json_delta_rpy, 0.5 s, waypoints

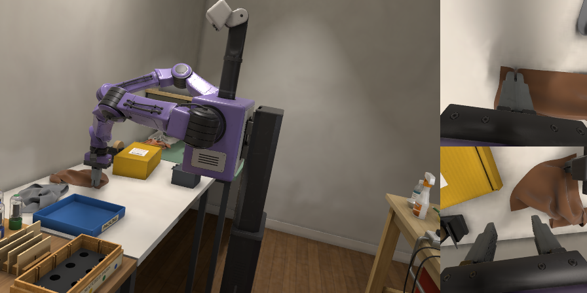R 601 -201 157, 0 0 -100, -2 100 0, 58. L 532 -46 19, 1 0 -100, 99 11 1, 2. Base. Camera -146 1205 554, 15 -96 -22, -97 -19 17

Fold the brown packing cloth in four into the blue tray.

{"right": {"position": {"x": -0.4, "y": 0.1, "z": 0.3}}, "left": {"position": {"x": -35.5, "y": 30.7, "z": 31.2}, "rotation": {"roll": 0.0, "pitch": 0.5, "yaw": 14.3}}}
